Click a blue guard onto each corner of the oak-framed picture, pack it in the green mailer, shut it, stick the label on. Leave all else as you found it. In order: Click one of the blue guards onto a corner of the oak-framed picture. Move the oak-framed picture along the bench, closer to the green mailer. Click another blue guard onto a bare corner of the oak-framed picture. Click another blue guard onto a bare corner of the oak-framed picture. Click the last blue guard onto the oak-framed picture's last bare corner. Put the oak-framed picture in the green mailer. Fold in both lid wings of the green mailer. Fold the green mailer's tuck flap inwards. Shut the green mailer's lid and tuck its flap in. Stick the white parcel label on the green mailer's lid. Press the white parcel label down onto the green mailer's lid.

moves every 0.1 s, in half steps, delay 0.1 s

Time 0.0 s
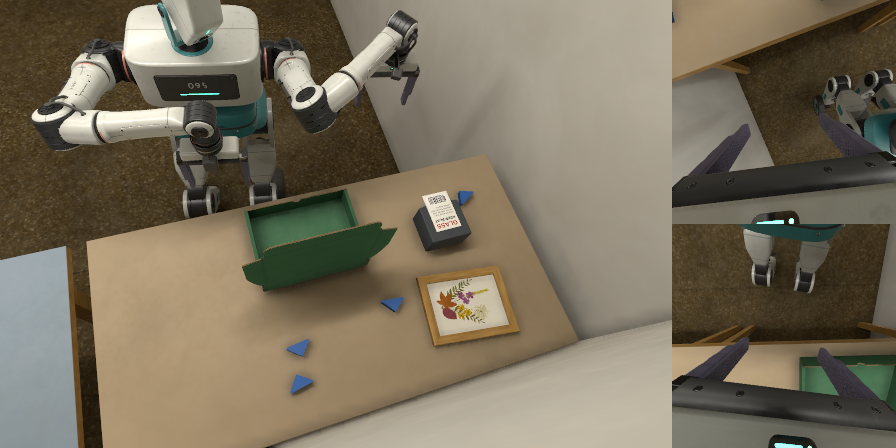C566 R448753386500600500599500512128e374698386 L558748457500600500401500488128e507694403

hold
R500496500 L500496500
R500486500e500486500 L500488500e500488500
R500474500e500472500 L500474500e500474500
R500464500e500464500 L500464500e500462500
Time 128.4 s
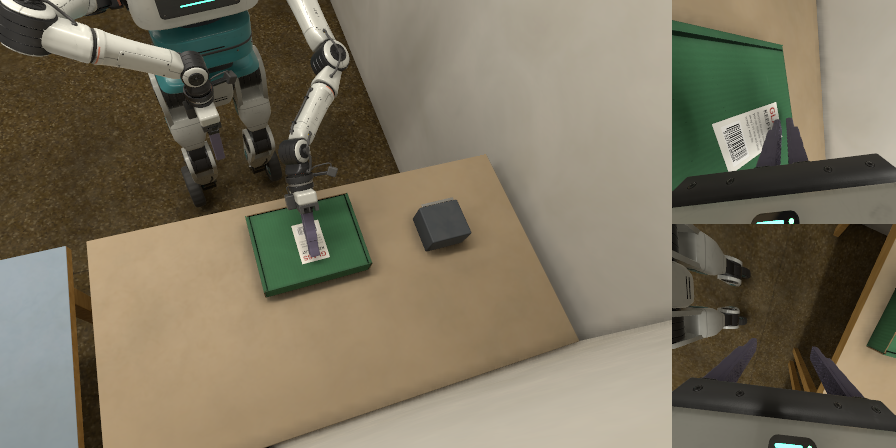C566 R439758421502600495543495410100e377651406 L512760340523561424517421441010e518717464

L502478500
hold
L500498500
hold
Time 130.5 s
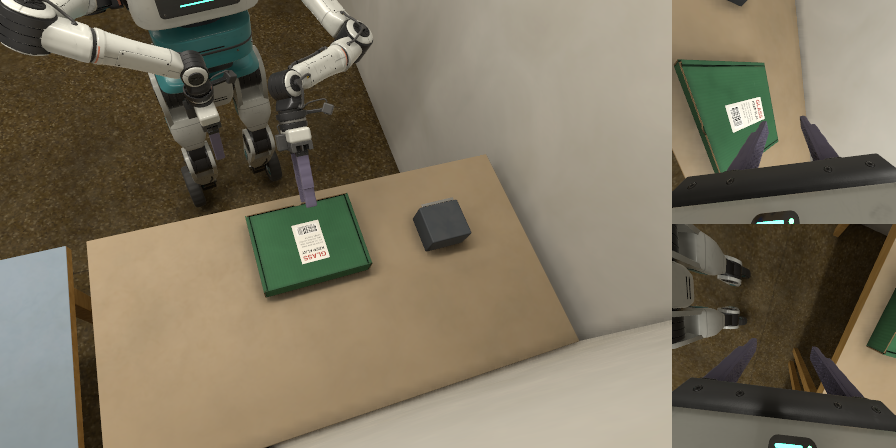C566 R439758421502600495543495410100e377651406 L507725360523561425518421441059e532705470

hold
hold
hold
hold
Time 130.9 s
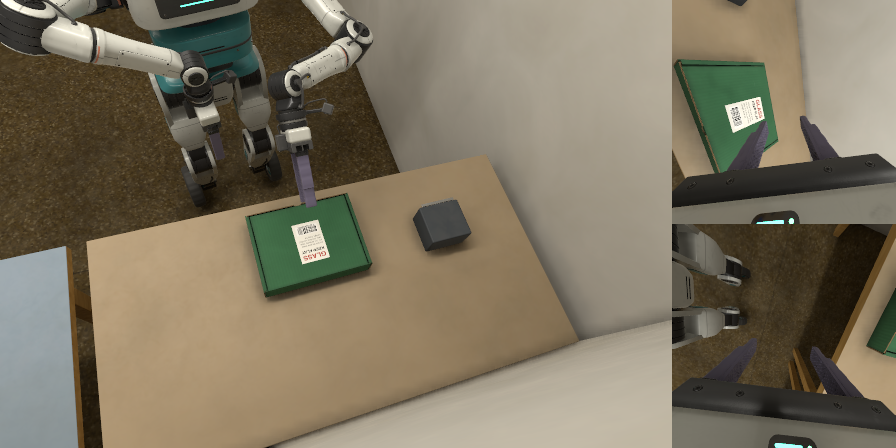C566 R439758421502600495543495410100e377651406 L507725360523561425518421441059e532705470

hold
hold
hold
hold
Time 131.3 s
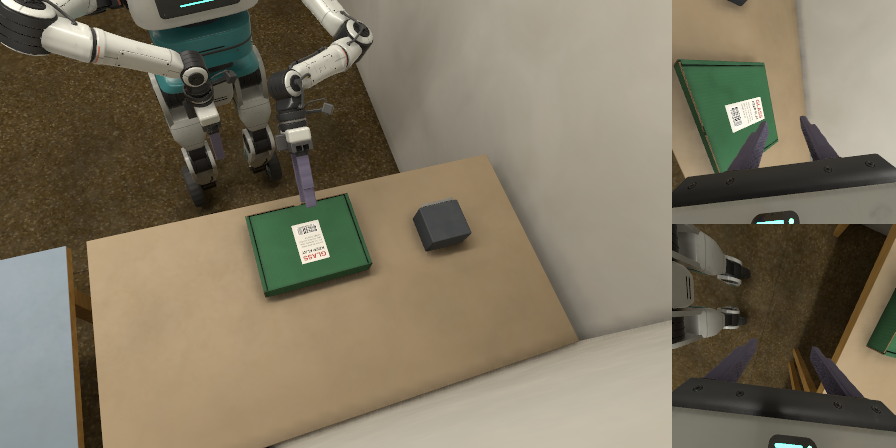C566 R439758421502600495543495410100e377651406 L507725360523561425518421441059e532705470

done
